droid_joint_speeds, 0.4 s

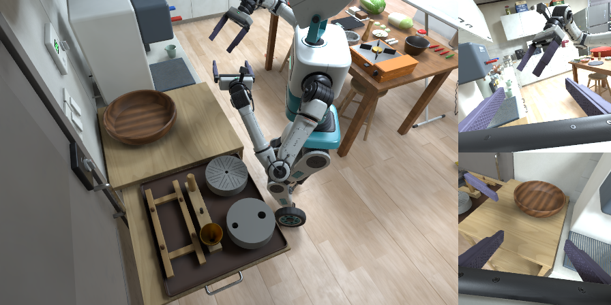R joints 89 58 -57 125 -92 69 25, 473 -105 257, 55 56 -62, 71 -70 0, 128. L joints 26 43 -9 131 -78 53 -29, 404 51 254, 28 -96 -7, -96 -27 -9, 128. Torso joints 346. Base. Camera 263 1089 938, 9 -63 -78, -99 -14 0

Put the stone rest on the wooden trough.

[0.00, 0.00, 0.00, 0.00, 0.00, 0.00, 0.00, 0.00, 0.00, 0.00, 0.00, 0.00, 0.00, 0.00, 0.00, 0.00, 0.000, 0.143, 0.014, 0.443]
